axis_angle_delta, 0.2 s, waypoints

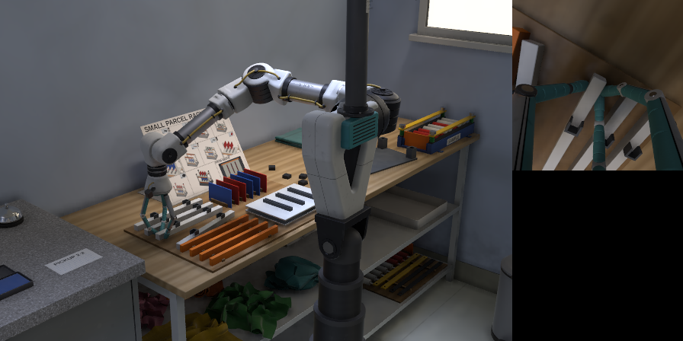R 606 101 22, 0 0 -100, 100 -3 0, 11, tips 0 -21 198, 4 5 197, -4 6 197. Base. Camera -822 1340 945, 60 -72 -36, -77 -64 0

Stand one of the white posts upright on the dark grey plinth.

position: 0.0 -0.6 4.2; rotation: 0.15 -0.84 -0.52 0.2; gripper: 3.0; thumb: 0.0 3.5 -1.4; index: -1.5 -2.9 -1.3; middle: 1.1 -2.8 -1.1
base: 0.0 0.0 0.0
